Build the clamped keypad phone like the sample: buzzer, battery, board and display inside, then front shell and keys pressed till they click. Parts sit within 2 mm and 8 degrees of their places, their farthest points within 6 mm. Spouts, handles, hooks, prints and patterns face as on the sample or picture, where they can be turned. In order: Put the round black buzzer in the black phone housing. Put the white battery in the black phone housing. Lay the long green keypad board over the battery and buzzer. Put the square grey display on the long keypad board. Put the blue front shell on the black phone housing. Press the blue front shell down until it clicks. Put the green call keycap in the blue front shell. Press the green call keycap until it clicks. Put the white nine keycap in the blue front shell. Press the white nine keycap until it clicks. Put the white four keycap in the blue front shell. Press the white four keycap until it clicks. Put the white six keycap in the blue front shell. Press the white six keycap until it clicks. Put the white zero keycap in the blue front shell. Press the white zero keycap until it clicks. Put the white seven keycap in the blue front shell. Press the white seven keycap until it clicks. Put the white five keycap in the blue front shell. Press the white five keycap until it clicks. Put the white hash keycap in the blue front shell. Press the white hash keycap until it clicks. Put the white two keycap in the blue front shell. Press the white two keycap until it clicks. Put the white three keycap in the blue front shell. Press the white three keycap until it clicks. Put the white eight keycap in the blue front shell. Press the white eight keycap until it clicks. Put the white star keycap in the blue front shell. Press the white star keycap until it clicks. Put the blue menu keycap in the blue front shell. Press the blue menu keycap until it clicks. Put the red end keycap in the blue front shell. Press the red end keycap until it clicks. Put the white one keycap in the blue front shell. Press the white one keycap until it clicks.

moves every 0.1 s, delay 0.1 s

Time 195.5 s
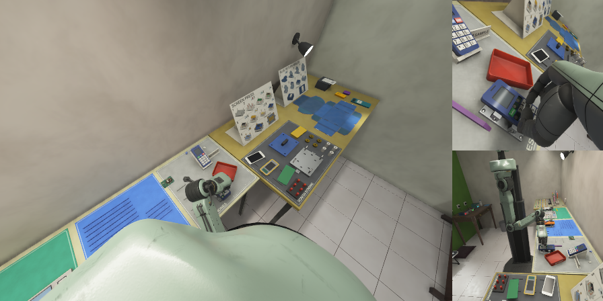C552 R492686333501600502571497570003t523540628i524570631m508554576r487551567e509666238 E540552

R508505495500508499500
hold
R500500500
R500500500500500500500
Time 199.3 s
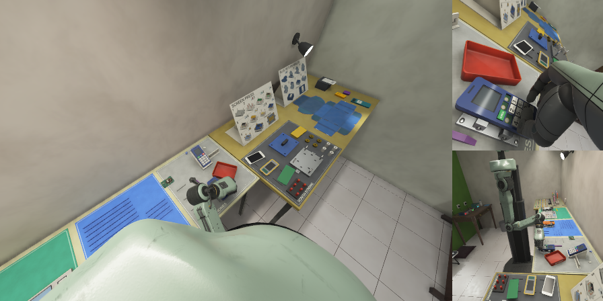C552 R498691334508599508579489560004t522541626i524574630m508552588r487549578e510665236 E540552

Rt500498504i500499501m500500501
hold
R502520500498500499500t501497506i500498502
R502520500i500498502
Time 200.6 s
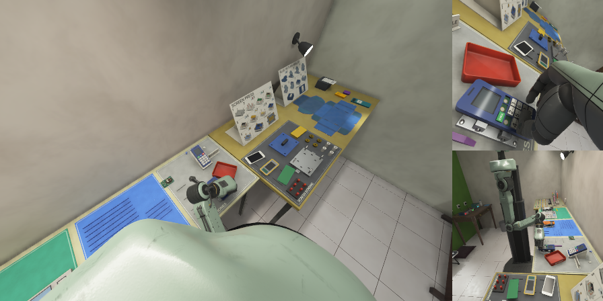C552 R498687335508600506577490564010t523534635i524574632m508552589r487549579e509666238 E540552

R490489525500483500500t499503494r500500501
R489494528500481501500t499504495
R488496528500481501500m500500501
R488497527500481500500t500501499
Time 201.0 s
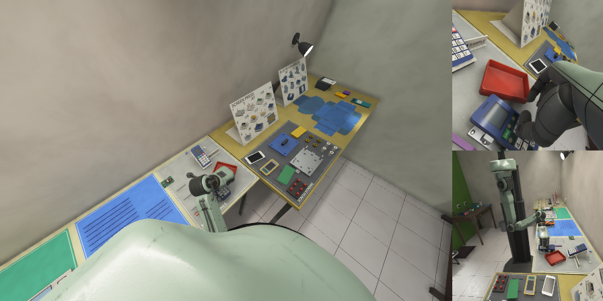C552 R493683347505600507555491583008t522536629i524575631m508552589r487549580e506666244 E540552

R488498527501481500500
R489499528501481501500
R489498528500481501500
R488498528500480501500
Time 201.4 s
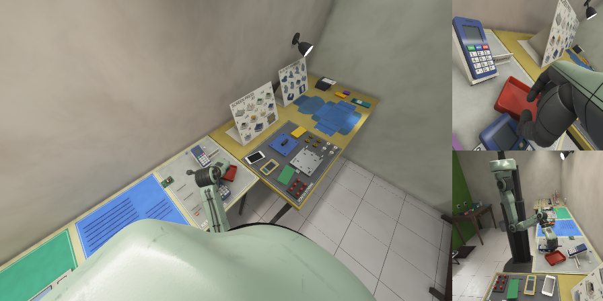C552 R488682358503600508532491594008t522537629i524575631m508552590r487549580e504665251 E540552

R488498528501480501500
R488498528501481501500
R488498528500481500500
R488498528500481500500
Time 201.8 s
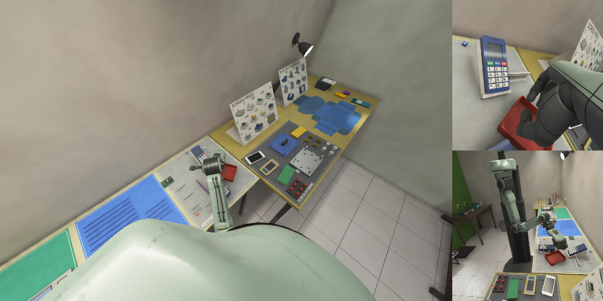C552 R482681371501600508503492600008t522537629i524575631m508552590r487549580e503664262 E540552

R488498528500481501500
R489498528500481501500
R489497528500481501500
R488497528500481501500
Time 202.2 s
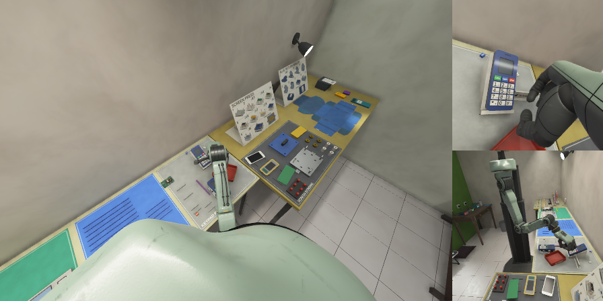C552 R477681383498600507474492596008t522537629i524575631m508552590r487549580e502660275 E540552

R488498528500481500500
R488500529500481500500
R488502528500481501500
R488507527500481501500
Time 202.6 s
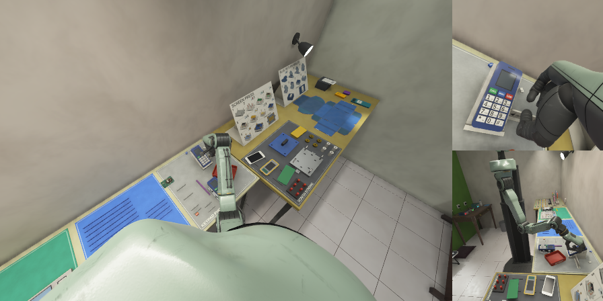C552 R472680396497600506447493585008t522537629i524575631m508552590r487549580e502653290 E540552

R489514527500481500500
R489518526500483500500
R490517523500485500500
R491516521500486500500
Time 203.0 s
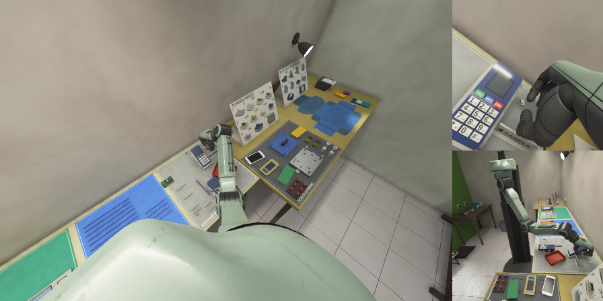C552 R467686407496600504426494568008t522537629i524575631m508552590r487549580e502643305 E540552

R492514518500487500500
R493512515501489501500
R493511514501490501500
R495510511500493500500
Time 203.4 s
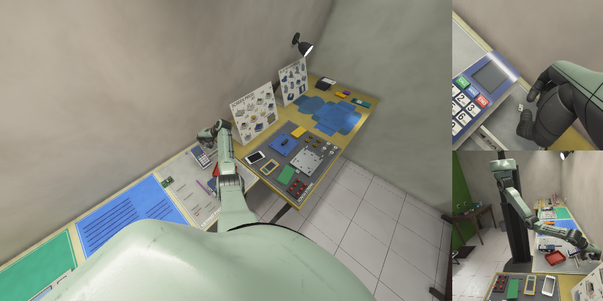C552 R463693416495600503414494551008t522537629i524575631m508552590r487549580e501631317 E540552

R497508507500496500500
R499506503501497500500
R500502501501499500500
R500500500
